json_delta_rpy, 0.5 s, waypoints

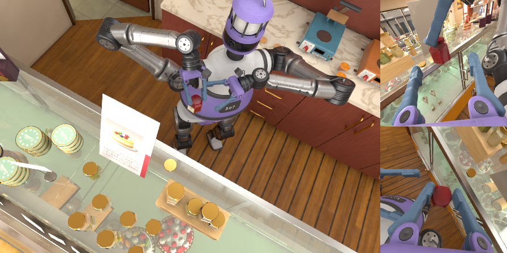R 242 -243 1388, 64 4 -76, 7 -100 0, 40. L 223 -169 1341, 11 -99 -10, -99 -11 0, 100. Camera 663 -476 2248, -34 19 -92, 27 96 10

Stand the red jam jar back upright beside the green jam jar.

{"right": {"position": {"x": 86.3, "y": -46.1, "z": 39.7}, "rotation": {"roll": -0.3, "pitch": -0.2, "yaw": 9.1}, "grip": 0.30}, "left": {"position": {"x": -0.5, "y": 8.1, "z": 0.5}, "rotation": {"roll": 0.1, "pitch": 0.1, "yaw": -0.1}}}
